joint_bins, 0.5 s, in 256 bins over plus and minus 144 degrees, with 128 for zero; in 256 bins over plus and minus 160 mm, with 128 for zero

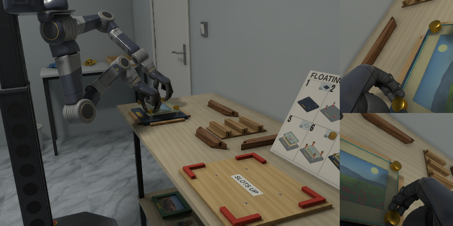R joints 36 11 -74 109 -20 -91 53, 427 -94 61, 0 0 -100, 95 -31 0, 19, tips 17 30 124, 24 64 126, 5 64 126, -10 43 56, -22 42 51. L joints 30 90 -126 84 64 -21 43, 548 88 62, 0 0 -100, -81 58 0, 19, tips 16 -31 124, 25 -64 126, 5 -66 126, -10 -43 56, -22 -42 51. Torso joints 634. Base. Camera 47 -1469 463, 31 91 -28, 94 -34 -5

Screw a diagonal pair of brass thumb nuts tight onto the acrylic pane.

148 123 128 130 155 141 73 65 128 126 128 128 130 128 128 130 128 128 128 128 128 128 128 123 118 140 130 106 91 171 60 128 130 128 128 126 128 128 126 128 128 128 128 128 128 128 128 128 128 128
